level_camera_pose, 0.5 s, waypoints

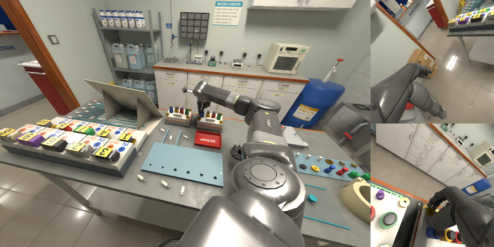R 120 463 709, 1 100 0, 39 0 92, 18, tips 15 30 124, 24 64 126, 7 63 126, -10 40 66, -21 39 60. L -533 151 -310, 0 100 0, 75 0 -67, 96, tips 15 12 123, 21 -106 124, 4 -106 125, -13 -107 122, -28 -104 102. Base. Head -48 38. Camera 538, 2 63 77, 100 -3 0
R530616427501600500539500592018t500500500i500500500m500500500r500500500l500500500 L367538172500600500575500433096t500500500i500500500m500500500r500500500l500500500 B500500500 E500500

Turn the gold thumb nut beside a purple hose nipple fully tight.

R530616428500600500588500547000t505534485i497483494m499482491r500500497l500500497 L367538173500600500575500433096
